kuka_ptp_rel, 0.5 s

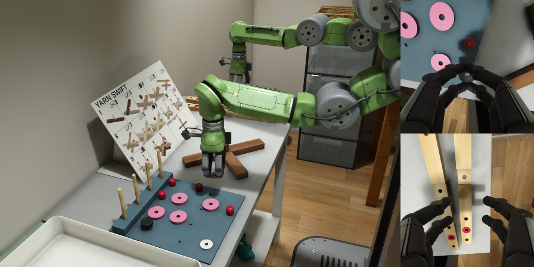R joints 17 1 74 14 34 -107 115, 541 -333 85, 0 0 -100, -13 -99 0, 51, tips 18 -34 147, 18 34 146, -18 34 146, -18 -34 146. L joints 7 -29 72 57 43 -124 136, 448 245 81, 0 1 -100, 16 -99 -1, 0, tips 19 3 146, 18 -8 147, -18 -5 146, -18 6 146. Torso joints 753. Base. Camera 143 1050 703, 34 -80 -49, -93 -36 -5

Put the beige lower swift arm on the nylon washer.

R: PTP_REL {A1 0.01, A2 -0.06, A3 0.06, A4 0.02, A5 0.01, A6 -0.01, A7 -0.01}
R: GRIP(52.3)
L: PTP_REL {A1 -16.46, A2 4.93, A3 3.43, A4 -6.00, A5 1.89, A6 -3.53, A7 1.57}
